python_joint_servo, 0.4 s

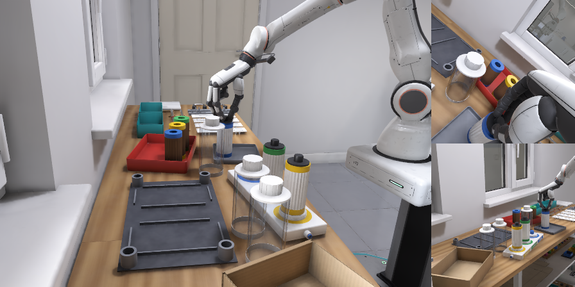R joints 50 15 108 33 43 -86, 513 -368 159, 0 1 -100, 99 -10 0, 11, tips 22 48 176, 33 80 177, 8 80 178, -15 61 80, -31 59 72. Torso joints 468. Base. Camera 1004 760 484, -35 -87 -33, -93 37 3
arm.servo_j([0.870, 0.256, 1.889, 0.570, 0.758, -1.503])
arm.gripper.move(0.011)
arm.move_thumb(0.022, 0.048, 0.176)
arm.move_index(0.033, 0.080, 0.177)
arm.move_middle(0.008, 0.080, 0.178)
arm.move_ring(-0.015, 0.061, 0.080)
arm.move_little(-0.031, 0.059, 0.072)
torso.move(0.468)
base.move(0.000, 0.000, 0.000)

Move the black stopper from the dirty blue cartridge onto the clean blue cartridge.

arm.servo_j([0.869, 0.277, 1.904, 0.608, 0.729, -1.533])
arm.gripper.move(0.000)
arm.move_thumb(0.021, 0.076, 0.166)
arm.move_index(0.032, 0.071, 0.174)
arm.move_middle(0.008, 0.063, 0.169)
arm.move_ring(-0.015, 0.061, 0.079)
arm.move_little(-0.030, 0.059, 0.073)
